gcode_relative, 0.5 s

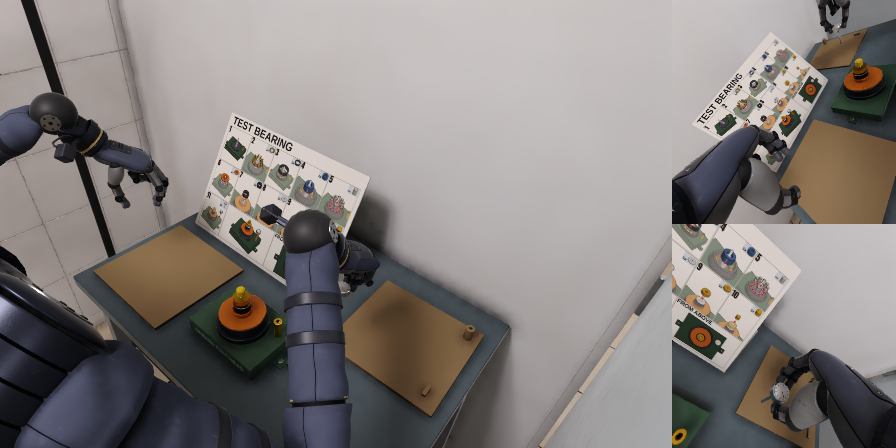R 522 -269 989, 1 -1 -100, 99 -17 1, 23, tips 15 29 124, 24 68 125, 7 66 125, -10 43 56, -22 42 51. L 485 196 1012, 0 0 -100, -77 63 0, 43, tips 15 -18 124, 24 -76 125, 7 -75 125, -10 -40 66, -21 -39 59. Base. Camera 20 -510 1568, 70 37 -62, 51 -86 6

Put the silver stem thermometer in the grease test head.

T1 G91 G1 X-59.9 Y85.1 Z-2.9 A0.0 B0.0 C0.0 S8.8
T2 G91 G1 X0.0 Y0.0 Z0.0 A0.0 B0.0 C0.0 S42.6
